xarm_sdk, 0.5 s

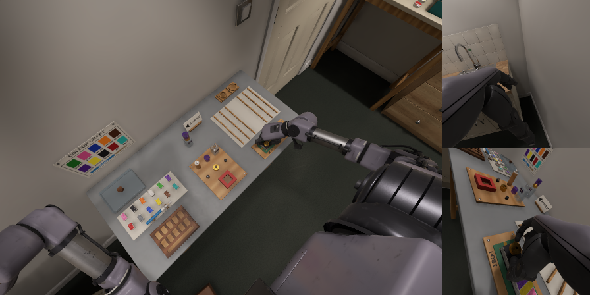R 300 -439 33, 0 -2 -100, 78 62 -1, 19, tips 15 23 109, 23 70 110, 5 43 74, -11 40 66, -27 38 59. L 509 394 335, 40 14 -91, 12 -99 -10, 96, tips 15 12 123, 26 -105 124, 5 -106 125, -16 -106 122, -40 -102 103. Base. Camera 200 -40 887, 26 -26 -93, -71 -71 0
right.set_servo_cartesian([299.9, -438.9, 33.3, -179.4, 0.7, 128.6])
right.set_gripper_position(166)
right.move_thumb(15.0, 22.8, 108.7)
right.move_index(23.0, 69.9, 109.9)
right.move_middle(5.0, 43.3, 74.3)
right.move_ring(-11.3, 40.3, 66.1)
right.move_little(-27.1, 37.9, 59.1)
left.set_servo_cartesian([509.3, 393.9, 334.8, -173.8, -24.1, 4.6])
left.set_gripper_position(850)
left.move_thumb(15.0, 12.0, 123.1)
left.move_index(25.9, -105.4, 124.4)
left.move_middle(5.0, -106.2, 125.3)
left.move_ring(-16.1, -106.4, 121.7)
left.move_little(-39.7, -102.0, 103.2)
base.move(0.0, 0.0, 0.0)

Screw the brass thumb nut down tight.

right.set_servo_cartesian([301.6, -437.6, 34.6, -180.2, 0.0, 136.1])
right.set_gripper_position(158)
right.move_thumb(15.5, 23.8, 108.7)
right.move_index(22.8, 68.4, 109.9)
right.move_middle(5.0, 43.2, 73.8)
right.move_ring(-11.5, 40.5, 65.5)
right.move_little(-27.5, 38.3, 58.4)
left.set_servo_cartesian([509.3, 394.0, 334.8, -173.8, -24.1, 4.6])
base.move(0.1, -0.1, 0.0)
